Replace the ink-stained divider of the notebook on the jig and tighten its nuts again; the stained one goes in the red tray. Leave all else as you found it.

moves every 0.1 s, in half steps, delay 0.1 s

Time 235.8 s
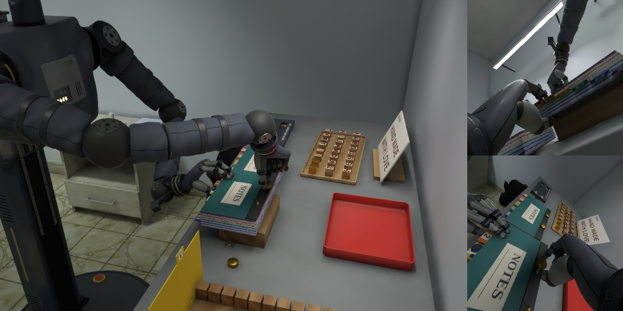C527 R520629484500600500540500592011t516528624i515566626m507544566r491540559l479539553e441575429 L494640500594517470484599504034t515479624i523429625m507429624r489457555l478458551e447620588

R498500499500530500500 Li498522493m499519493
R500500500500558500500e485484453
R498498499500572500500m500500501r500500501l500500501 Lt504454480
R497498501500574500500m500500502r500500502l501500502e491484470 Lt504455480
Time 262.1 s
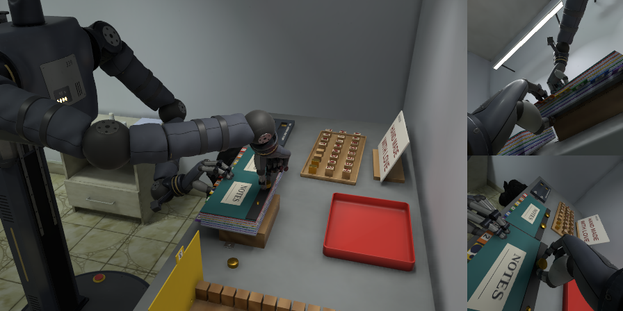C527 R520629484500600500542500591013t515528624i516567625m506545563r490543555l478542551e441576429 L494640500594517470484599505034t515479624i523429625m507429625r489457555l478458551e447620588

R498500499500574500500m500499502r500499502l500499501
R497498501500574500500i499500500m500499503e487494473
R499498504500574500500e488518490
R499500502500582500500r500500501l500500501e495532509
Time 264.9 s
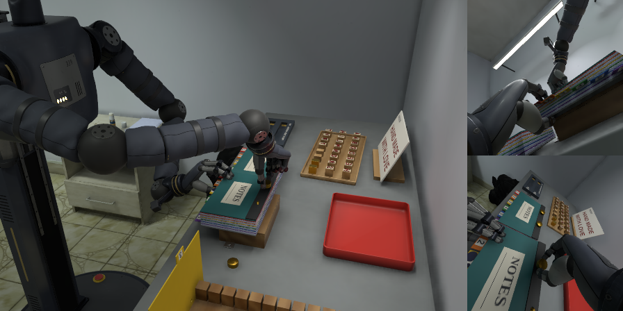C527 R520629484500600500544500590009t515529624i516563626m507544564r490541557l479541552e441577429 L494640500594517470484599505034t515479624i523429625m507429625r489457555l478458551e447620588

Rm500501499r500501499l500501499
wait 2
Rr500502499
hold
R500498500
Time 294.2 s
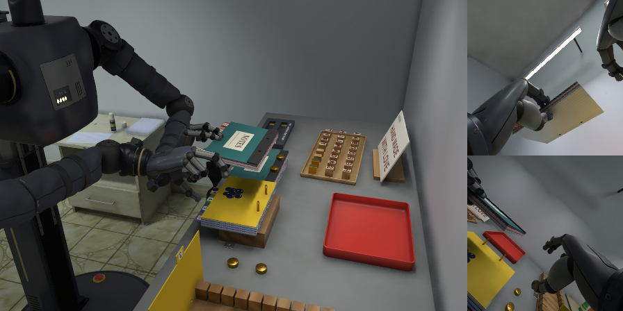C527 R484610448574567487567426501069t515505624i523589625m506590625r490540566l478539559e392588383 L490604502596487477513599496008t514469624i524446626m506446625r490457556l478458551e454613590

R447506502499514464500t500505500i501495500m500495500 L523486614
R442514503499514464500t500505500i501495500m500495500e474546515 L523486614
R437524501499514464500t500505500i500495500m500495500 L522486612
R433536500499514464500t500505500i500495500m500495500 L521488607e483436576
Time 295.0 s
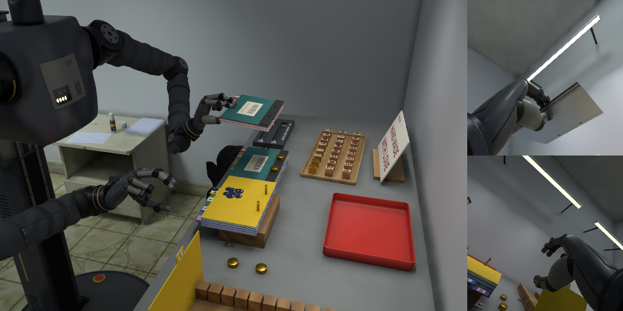C527 R461620451592527472526404493052t515514624i524581625m506580625r490540566l478539559e382607392 L498600542596486476513599496008t514469624i524446626m506446625r490457556l478458551e447592620

R514546576496502486500t500504500i500495500m500495500
R524544583497500489500t500504500i500495500m500495500r501500500e546554581
R526542586497500489500t500504500i500495500m500495500e547546586 L498498499
R527542588497500491500i500495500m500495500 Li493530482
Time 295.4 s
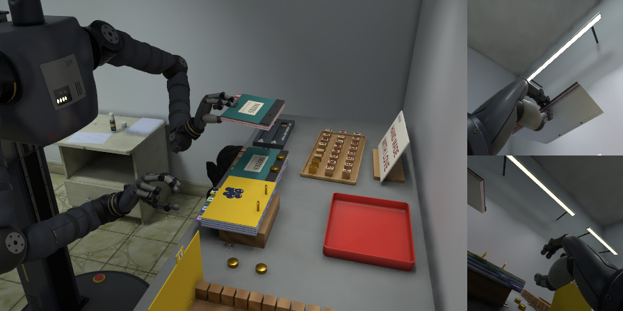C527 R465630469594514470513401496039t515519624i524573625m506573625r490540566l478539559e391622413 L499600543596486477513599496008t514469624i524446626m506446625r490457556l478458551e447591621

R528540584497500491500t500504500i500495500m500495500 Lt508450470
R531536575496500492500t500504500i500495500m500495500e519532588
R533528563497500495500i500495500m500495500e510526576 Li493530482
R534518546499500496500t500504500m500497500
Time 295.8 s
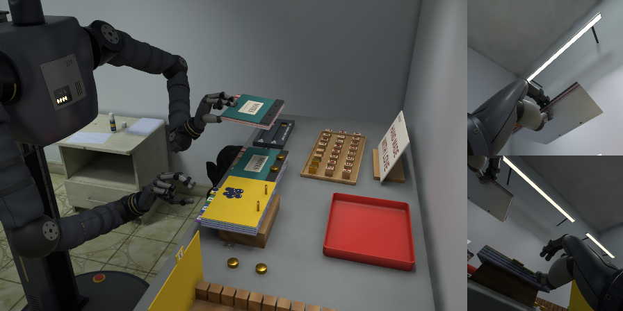C527 R471637484595507470507400498030t516523624i524568625m506567625r491540566l478539559e395628428 L499600543596486477513599496008t514469624i523446626m506446625r490457556l478458551e447591621

R532510531t499504500i500497500
R526504518t499504500 L500498500
R515502511498498499500t500501500m500499500
Rt501506499i499496499m500496499r500500499
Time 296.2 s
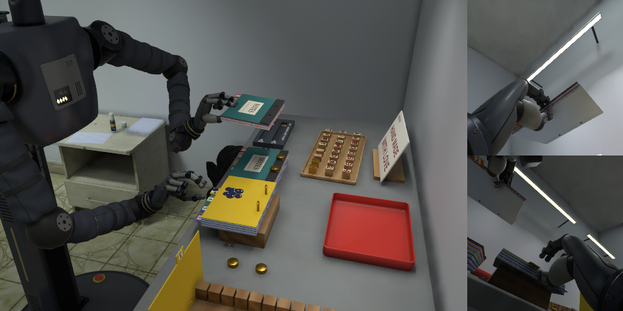C527 R478639491595505470505400499023t515527624i524564625m506565625r491540566l478539559e399630439 L499600543596486477513599496008t514469624i524446626m506446625r490457556l478458551e447591621

R500500500500500500500t500501500i500499500m500499500r499500500
Rt500501500i500501500m500501500
hold
hold
R509500497t500501500i500499500m500499500
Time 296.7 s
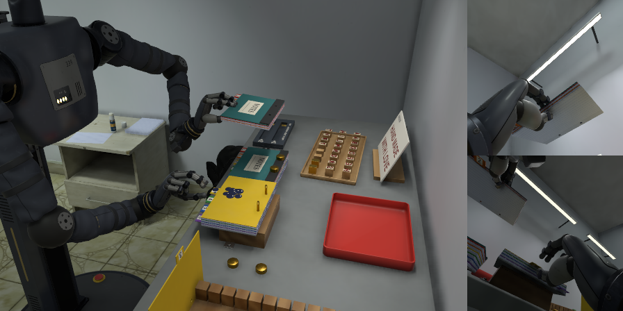C527 R478639491595505470505400499021t515529624i524564625m506565625r490540566l478539559e399630439 L499600543596486477513599496008t514469624i524446626m506446625r490457556l478458551e447591621

R520500496t500507499i500496499m500496499r500501499l501500499 Lm498527481
R529500494t500504499i500498499m500498499r501500500l501500500
R530500492t501513497i499494499m500494498r500501498l500500498
R525500493t500501500i500501500m501500500r500500501l500500501
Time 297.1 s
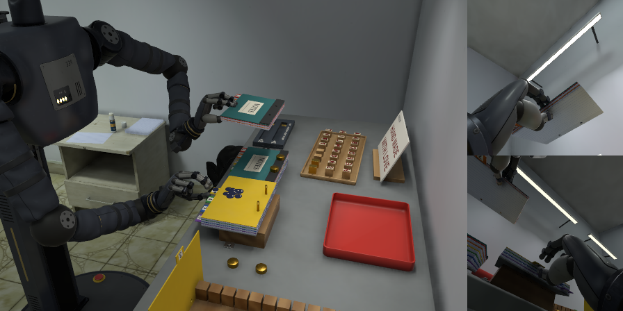C527 R482639490595505470505400499014t515533624i524562625m506562624r490540565l479539559e400629440 L499600543596486477513599496008t514469624i524446626m506446625r490457556l478458551e447591621

R518498497t501508498i499496499m500496499r500500499l500500499
R509500499t499498502i501498501m500498502r500500501l500500502
Ri500499501 Lt508451470
Rt499498502i501499501m500498501r500500501
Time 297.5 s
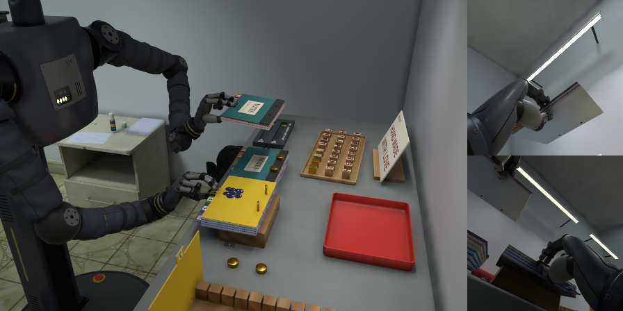C527 R486639489595505470505400499004t516539623i523559625m506559625r490540565l478539559e402628441 L499600543596486477513599496008t514469624i524446626m506446625r490457556l478458551e447591621

Rt499500501i500496500m500495500
Rt499501501m500495500
Rt499502501i500495500m500495500
R501500498500498500500t499497500i500495500m500500499
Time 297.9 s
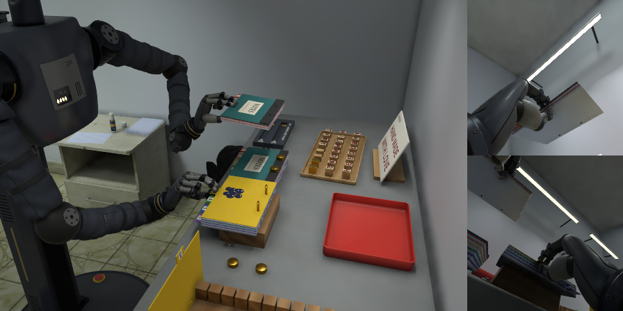C527 R486639489595505470505400499000t516540624i524556625m506555626r490540566l478539560e402629441 L499600543596486477513599496008t514469624i524446626m506446625r490457556l478458551e447591621

Rt499500500i500497500m500498499
Rt502522490i497490495m499488493r500500498l501500498
Rt505540477i495481490m498479488r500500497 Lt508451471
R500498500499500497500t508549464i494475485m497475483l501500497
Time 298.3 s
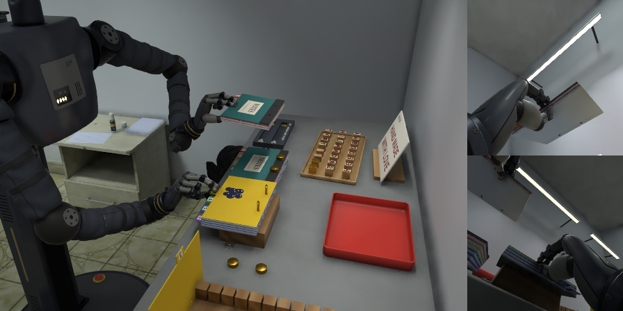C527 R486639489595505471505400499000t516541624i524554626m506554625r490540566l478539560e402628440 L499600543596486477513599496008t514469624i524446626m506446625r490457556l478458551e447591621

R500494500498500493500t508547465r500500497
R500492500497500489500r500500497l501500497
R500494500496500486500
R500494500496500486500r500500497l500500498
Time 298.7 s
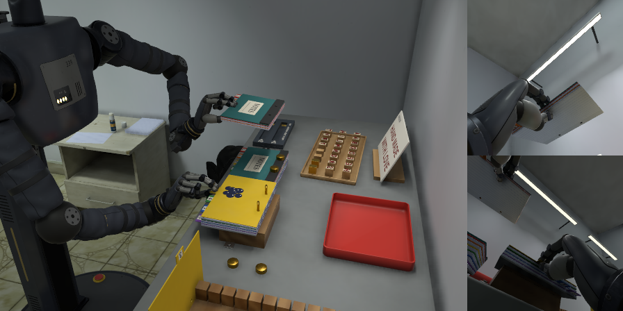C527 R486638489596500471500400500000t515543623i523553625m507553625r490540562l479539556e403628441 L499600543596486477513599496008t514469624i524446626m506446625r490457556l478458551e447591621

R500492500496500486500m497475483l500500498
R500488500497500489500
R500484500499500491500t508545466i495475485r500501497l500501498
R500478500 Li492530481
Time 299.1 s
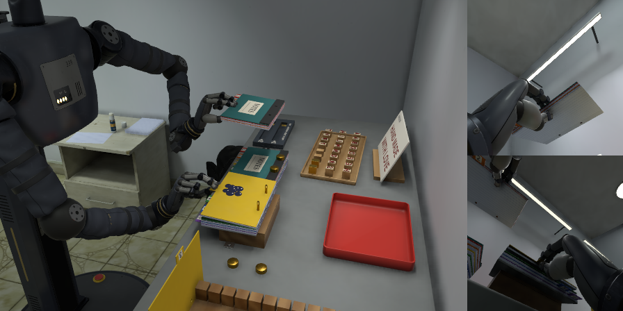C527 R486636489595489471490401503000t515544623i523554625m506554625r490540559l479540554e405627443 L499600543596486477513599496008t514469624i524446626m506446625r490457556l478458551e447591621

R498472499499500497500
R498470499499500497500t508544467m497474482r499501499l500501499
R498470499
R497470501
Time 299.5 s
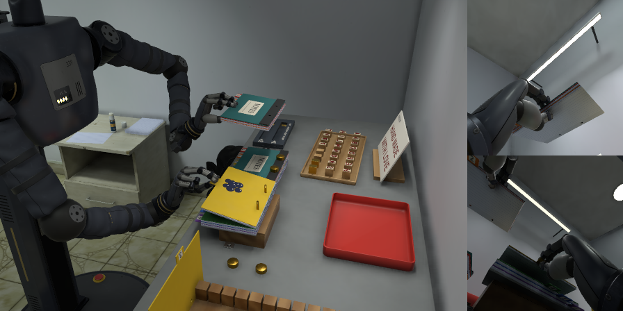C527 R486630489595488471488401504000t515545622i523554625m506554625r490541557l478541552e406626440 L499600543596486477513599496008t514469624i524446625m506446625r490457556l478458551e447591621

R497472501499500497500t508543468i494473484r500502499l500501499
R498476499
R500484500
R500492500501500498500
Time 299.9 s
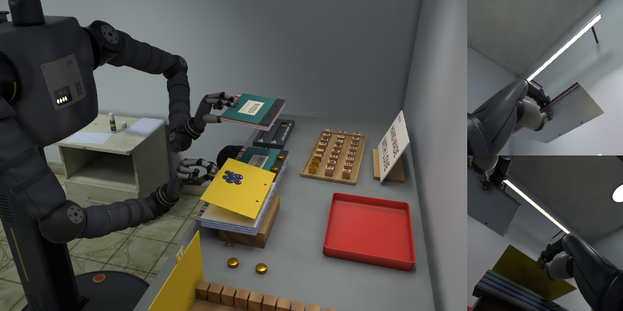C527 R486625489595487471487401504000t516545622i523554625m507554625r490543556l478542551e406626438 L499600543596486477513599496008t514469624i524446625m506446625r490457556l478458551e447591621

Lm497527480
hold
Li492530481
hold
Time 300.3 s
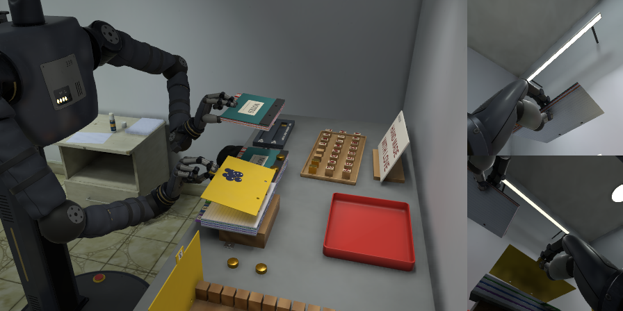C527 R486624489595486471487401504000t516545622i524554625m507554625r490543556l478542551e406626438 L499600543596486477513599496008t514469624i524447625m507446625r490457556l478458551e447591621

hold
R496472492503500511500
R496442486507500523500e495488450
R496422480511500533500e495482442
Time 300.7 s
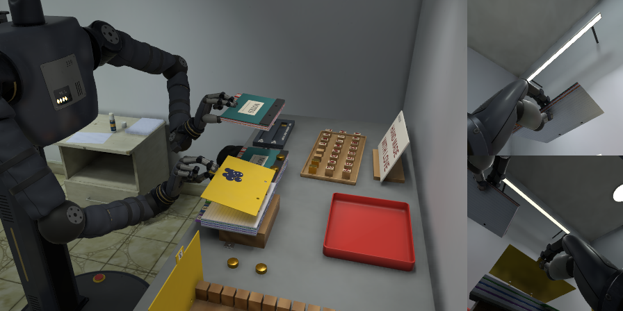C527 R486621488595492470493400502000t516545622i524554625m507554625r490543556l478542551e406624432 L499600543596486477513599496008t514469624i524446625m507446625r490457556l478458551e447591621

R499416477511500537500e493484448
R502416473512500542500e494486458
R506420473514500542500e503486471
R511424472514500542500t507543469e513484485
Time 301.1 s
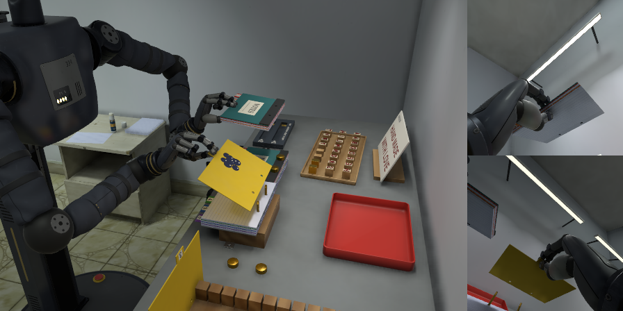C527 R486605483593523471522403493000t516545622i524554625m507554625r490543556l478542551e405621423 L499600543596486477513599496008t514469624i524446625m507446625r490457556l478458551e447591621

R513430471514500544500e523482495
R516434469514500544500e534478504
R518436468514500544500e545472510
R527438468514500544500e556464515
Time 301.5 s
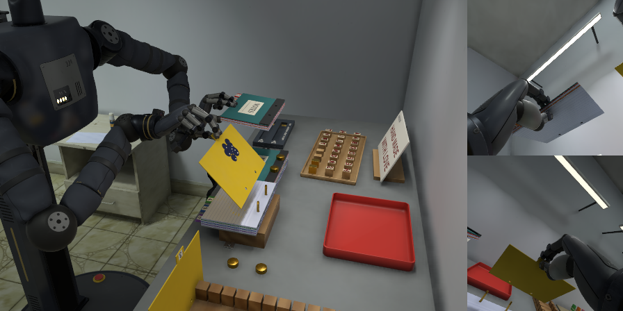C527 R489592477582551474549414485000t516545622i524554625m507554625r490543556l478542551e409618423 L499600543596486477513599496008t514469624i524446625m507446625r490457556l478458551e447591621

R534442466515500545500e563456520
R541446463515500545500e564448522
R544448461514500544500e562442522
R540452464513500540500e555438517
